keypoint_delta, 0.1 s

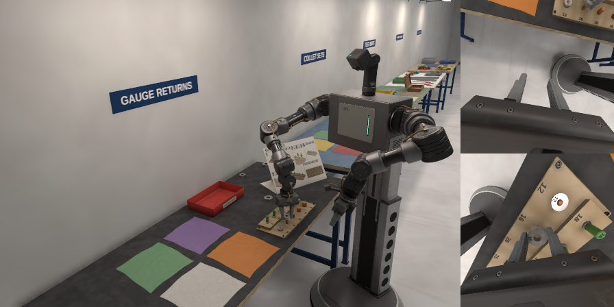R 246 925 1536, 0 100 0, -97 0 -23, 37. L 399 772 1230, -26 94 21, 63 0 78, 42. Base. Camera 985, -2 34 94, 100 5 0

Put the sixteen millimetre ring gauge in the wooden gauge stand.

R500508500492500498507500501 L500500500 B500500500
